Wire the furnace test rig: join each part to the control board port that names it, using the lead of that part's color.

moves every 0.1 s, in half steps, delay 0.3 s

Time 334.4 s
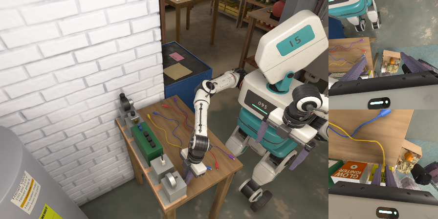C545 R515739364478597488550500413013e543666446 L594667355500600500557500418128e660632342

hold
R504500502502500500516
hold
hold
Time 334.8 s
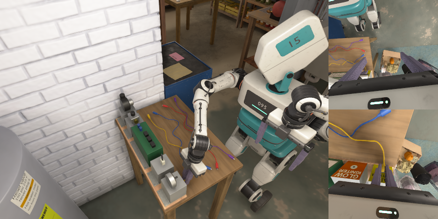C545 R515739364478597487550500413013e542665447 L593667355500600500557500418128e660632342

R504500502500500498500
hold
hold
hold
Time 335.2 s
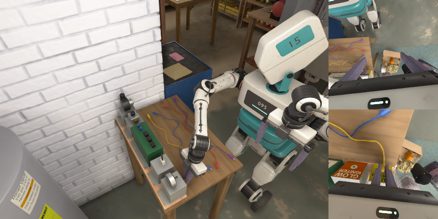C545 R515739364477597487550500413019e542665447 L594668355500600500557500418128e660632342

hold
R500484500e506488498
R500470502e506480500
R498462506500502500500
R496468516500506500500
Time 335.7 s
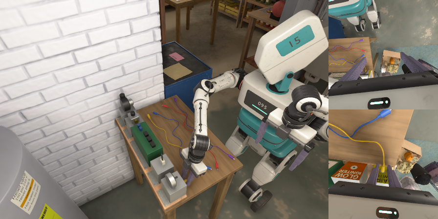C545 R515739365478597487550500413029e542665447 L594667355500600500557500418128e660632342

R492480532500512500500
R488492548500518500500
R482500564500524500500
R476500578500530500500e474470558
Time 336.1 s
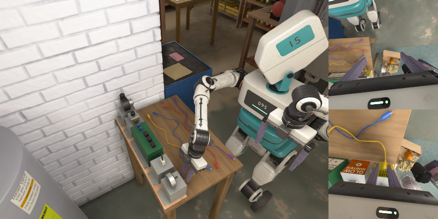C545 R515731367478597488547500412029e542661449 L594667355500600500557500418128e660632342

R468500596502536500500e474470568
R461500608502542498500e474474574
R455502614500544498500e476478578
R453500616500546500500e480482580
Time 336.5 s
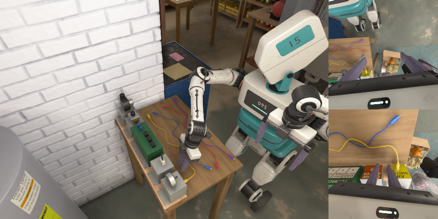C545 R511731380475597491532500405029e537655460 L594667355500600500557500418128e660632342

R451500616502546500500e484488576
R449500616502546500500e480504576
R447500614502546500500e480516578
R445502614502546498500e482524576
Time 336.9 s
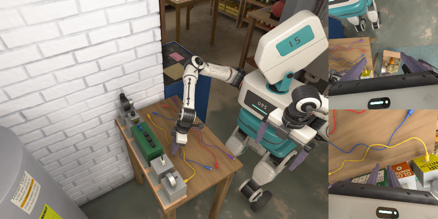C545 R500731408474597500495499400029e532650477 L594668355500600500557500418128e660632342

R443500614502546500500e486526572
R443500614502546500500e492520568
R445500612502546500500e494526564
R445500612500546500500
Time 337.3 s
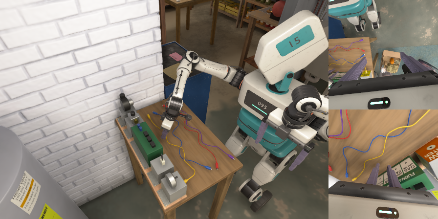C545 R490731430476597508465500406029e527653495 L594667355500600500557500418128e660632342

R445500612500544500500
R447500608502542500500
R454502594502538500500
R460508580502532502500
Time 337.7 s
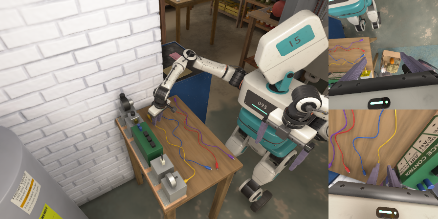C545 R476731458482597517432500427029e526658510 L594667355500600500557500418128e660632342

R468520566502526502500e498526520
R476532552502520500500e498526514
R484532534500514500500
R490524518500508502500
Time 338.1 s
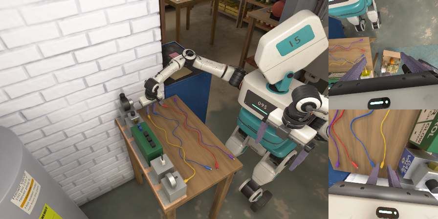C545 R466732478487597522414500448029e527662517 L594667355500600500557500418128e660632342

R496514510
hold
hold
hold
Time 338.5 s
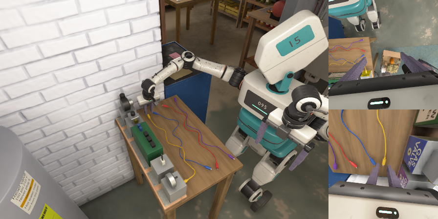C545 R463739485489597523410500457029e526666519 L594667355500600500557500418128e660632342

R500512496504502502500
R498526496508504504500
R498534496510504504500
R500534496508504504500
R500528498
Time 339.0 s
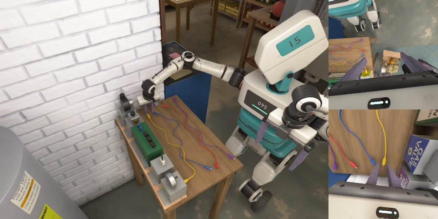C545 R463739485489597523410500457029e526667519 L594667355500600500557500418128e660632342

R500522500
R500514500
R500510500
hold
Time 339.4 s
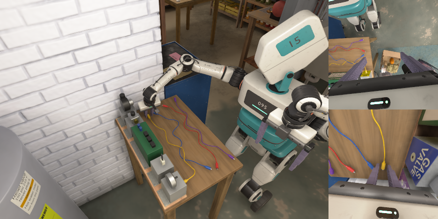C545 R463747484487594530409500460029e524669516 L594667355500600500557500418128e660632342

hold
R500498500500500500471
hold
hold
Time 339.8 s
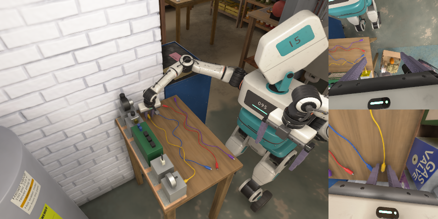C545 R463749484487595530409500460029e524670516 L594667355500600500557500418128e660632342

hold
hold
hold
hold
hold
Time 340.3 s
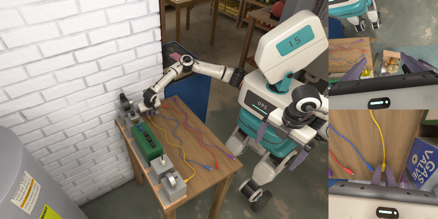C545 R463749484487595530409500460013e524670516 L594667355500600500557500418128e660632342

R500486500
R500472498
R502458494500494500500
R506452488500486500500
R512458478500476500500
R520472466500466498500
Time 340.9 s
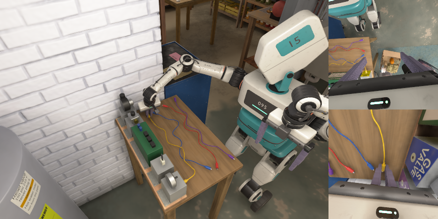C545 R463746484487595530409500459013e524669516 L594667355500600500557500418128e660632342

R528486456502454498500
R532496448500444500500
R538500442500438500500
R540500440500436500500e506494514
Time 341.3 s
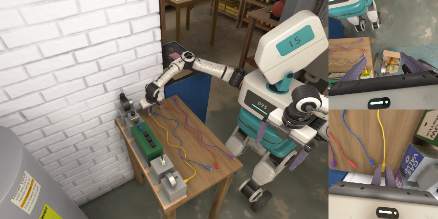C545 R466737479482595527417500444013e526666518 L594667355500600500557500418128e660632342

R540502440500436498500e506492512
R540500440498436498500e504498510
R538500438498438498500e502500506
R536500438500438500500
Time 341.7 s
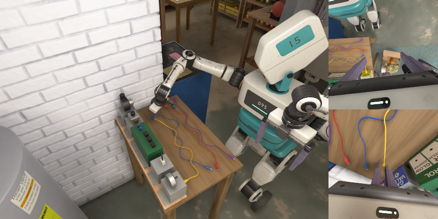C545 R473737466471594517451500413013e527665522 L594667355500600500557500418128e660632342

R530500434500436500500
R524502432500438498500
R512502434500444498500
R496502440498452500500
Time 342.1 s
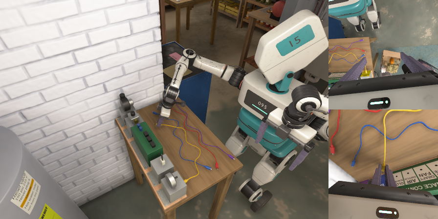C545 R481737455467595503491500400013e528665523 L594667355500600500557500418128e660632342

R486504452498464500500e494500478
R480506466500476500500e494498476
R482506480500486500500
R486506490
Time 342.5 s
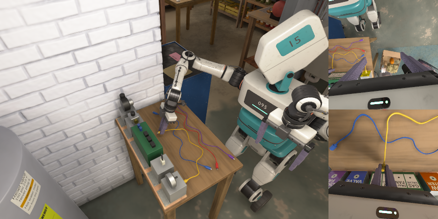C545 R484737439470595488539500408013e526666519 L594667355500600500557500418128e660632342

hold
hold
R500500500
hold
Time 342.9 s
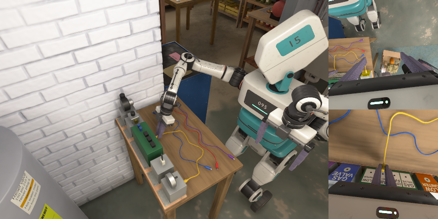C545 R481738434472595484550500413013e525666515 L594667355500600500557500418128e660632342

hold
R498500496
R494500490
R492500490
R490500494
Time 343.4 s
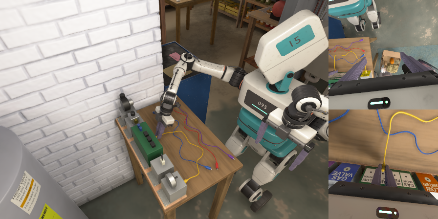C545 R480739433472595484550500413013e525666515 L594667355500600500557500418128e660632342

R488498494500498502500
R486498490498498502500
R480496488498500504500
R474496486496500506500
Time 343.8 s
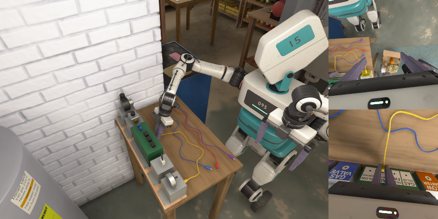C545 R479739432472595484549500413013e524666512 L594667355500600500557500418128e660632342

R470496484
R468494484
R468494484494502510500
hold
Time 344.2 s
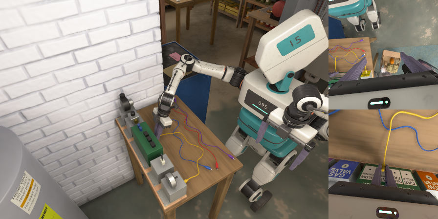C545 R478738431473595484550500414013e524667511 L594667355500600500557500418128e660632342

R474494488494500510500
hold
hold
R488498494496500504500
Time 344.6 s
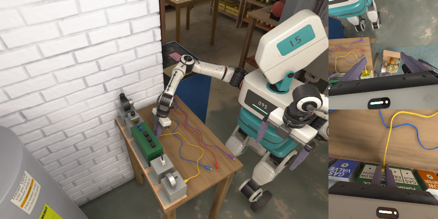C545 R477738430473595485550500413013e524667509 L594667355500600500557500418128e660632342

R500500500498500502500
R502500500
R502500500
R502500500500500500500
hold
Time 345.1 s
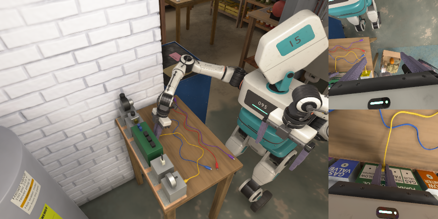C545 R477738430472595484550500413013e524667510 L594667355500600500557500418128e660632342

R502500500500500500516
hold
hold
hold
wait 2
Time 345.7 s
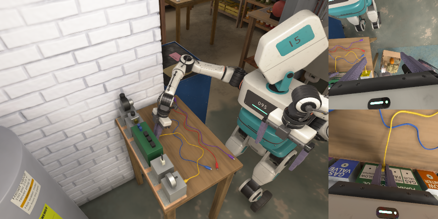C545 R477738430472595484550500413014e524667511 L594667355500600500557500418128e660632342

R500484500
R500470502e506480502
R504466516500508500500e508480512
R508470536500518498500
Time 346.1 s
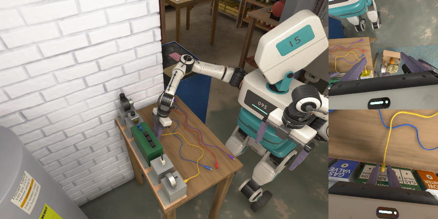C545 R477738430472595484550500413029e524667511 L594667355500600500557500418128e660632342

R508482568502534496500
R506494598502548496500
R501500618502556496500
R493500626500560496500e522508564
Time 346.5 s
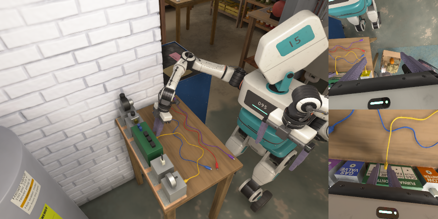C545 R478731436471595487541500409029e525664514 L594667355500600500557500418128e660632342

R485504628500562496500e524510560
R481508626502562496500e524516556
R483520620502560496500e520522546
R485530608500554496500e518524540
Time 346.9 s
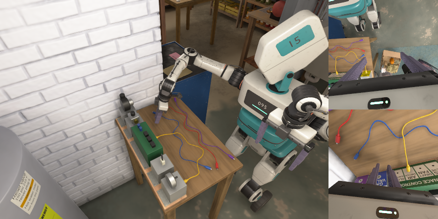C545 R478731458471596498505499400029e530665528 L594667355500600500557500418128e660632342

R488532580500540496500
R494528548500524498500
R498516522502510500500
hold
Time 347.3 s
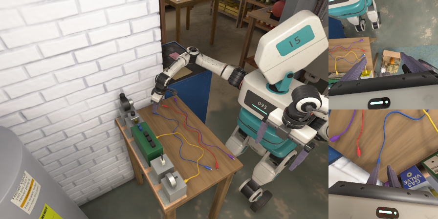C545 R474735485475596510461499408029e534670539 L594667355500600500557500418128e660632342

hold
hold
R500514500
R500528500
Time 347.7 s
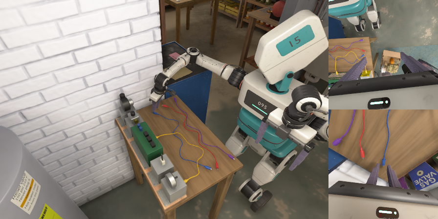C545 R473739491478597513451500413029e536672541 L594667355500600500557500418128e660632342

R500534500
R500532500
R500528500
R500522500
